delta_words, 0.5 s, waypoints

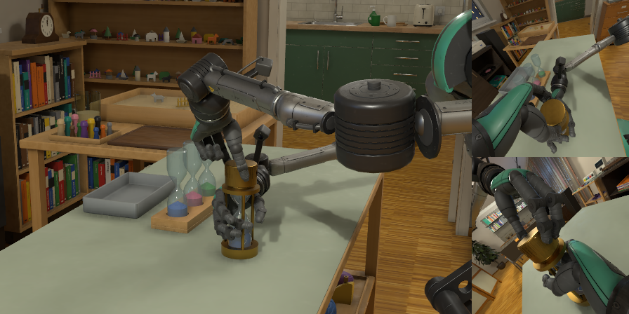R 30 399 1145, 38 22 -90, -92 -4 -40, 23, tips 15 30 122, 20 87 127, 4 48 125, -13 66 121, -27 71 108. L 11 317 1178, 37 93 8, 25 -2 -97, 51, tips 14 -14 124, 23 -80 126, 6 -80 125, -10 -40 64, -22 -39 58. Base. Camera 477, 0 24 97, 100 -1 0

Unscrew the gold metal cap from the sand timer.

R left 2 near 2 cw 4 close 14t500505499i500500500m501494497r500501500l499500500 L right 3 near 2 ccw 46 tipleft 1 close 16t502480497i499510499m500510498r500500496l501500496 B500500500
